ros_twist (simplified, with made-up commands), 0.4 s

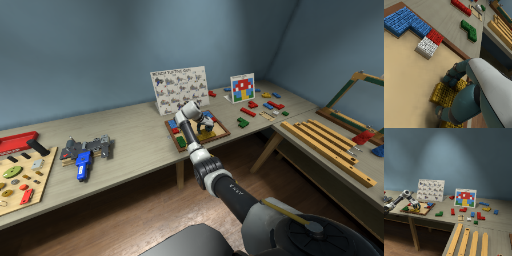R 599 -381 35, 0 1 -100, -1 -100 -1, 48, tips 15 15 124, 24 78 125, 7 78 126, -10 40 66, -21 39 59. Base. Head -26 38. Camera 125 -41 600, 64 -34 -69, -43 -90 5

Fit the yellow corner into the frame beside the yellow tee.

twist: {linear: {x: -0.006, y: -0.020, z: 0.082}, angular: {x: 0.00, y: 0.00, z: -0.34}}
gripper: {position: 0.089}
thumb: {thumb_x: 0.000, thumb_y: -0.052, thumb_z: 0.000}
index: {index_x: 0.000, index_y: 0.051, index_z: 0.000}
middle: {middle_x: 0.000, middle_y: 0.053, middle_z: 0.000}
ring: {ring_x: 0.000, ring_y: 0.000, ring_z: 0.000}
little: {little_x: -0.001, little_y: 0.000, little_z: 0.002}
cmd_vel: {linear: {x: 0.000, y: 0.000}, angular: {z: 0.000}}
head: {pan: 0.00, tilt: 0.00}
